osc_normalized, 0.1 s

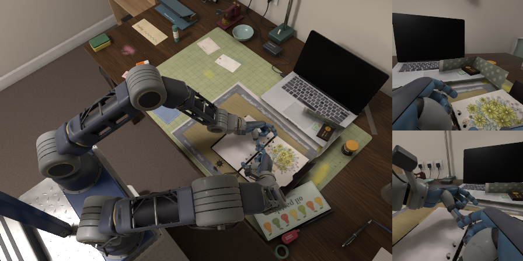R 704 -219 806, -5 80 -59, 100 8 2, 44, tips 13 2 100, 12 81 104, 5 37 62, -9 34 56. L 804 -216 801, 9 -79 -61, -100 -7 -5, 38, tips 13 -7 99, 12 -79 102, 5 -37 62, -8 -34 56. Camera 329 -469 1764, 27 42 -86, 76 -64 -7

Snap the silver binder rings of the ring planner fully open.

[-0.035, -0.058, 0.081, -0.058, 0.003, -0.007, -0.50, 0.000, 0.000, 0.000, 0.003, 0.010, -0.004, 0.000, 0.000, 0.000, 0.000, 0.000, 0.000, -0.038, 0.057, 0.084, 0.045, 0.014, -0.007, -0.51, 0.002, 0.016, -0.001, 0.000, 0.000, 0.000, 0.000, 0.000, 0.000, 0.000, 0.000, 0.000]
